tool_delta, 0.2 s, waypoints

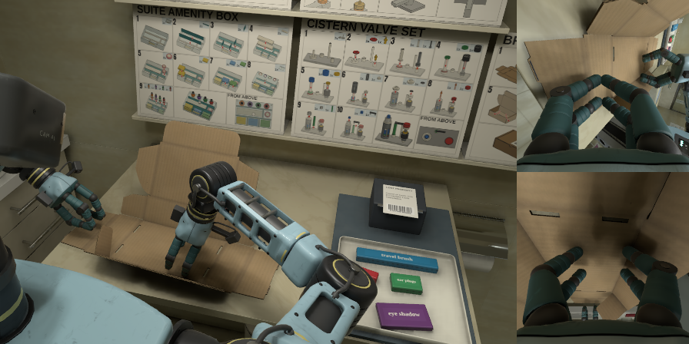R -146 665 683, -33 94 8, -23 0 -97, 52, tips 19 -34 131, 19 34 131, -19 35 131, -19 -34 131. L -365 648 781, 72 66 -19, 61 -74 -28, 0, tips 18 4 131, 19 -9 131, -19 -8 130, -19 6 130. Base. Camera 690, 1 55 84, 100 -2 0

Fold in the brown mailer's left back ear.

R503499509500499500498t500501500i500499501m500500500r500500500 L561487501502501500500t500498499i500504498m500502499r500499500 B500500500
